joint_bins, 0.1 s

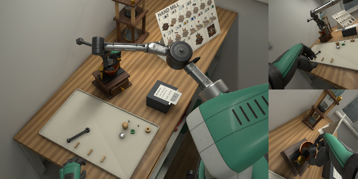R joints 127 39 -114 58 74 -108 108, 617 -431 1016, 1 -1 -100, -17 -99 1, 18, tips 16 23 107, 17 68 108, 6 44 65, -10 41 58, -22 41 53. L joints 66 48 -43 94 115 -57 -35, 564 86 968, 1 -55 -83, -41 76 -51, 16, tips 15 -32 124, 21 -62 125, 4 -62 125, -13 -63 122, -28 -65 109. Torso joints 177. Base. Camera 256 473 2004, 16 -61 -78, -97 -25 -1

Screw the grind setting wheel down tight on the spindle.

126 125 129 121 129 125 131 8 128 125 129 127 132 130 128 128 128 128 128 129 128 128 128 128 128 128 128 128 128 128 42 128 128 128 128 128 128 128 128 128 128 128 128 128 128 128 128 128 128 128
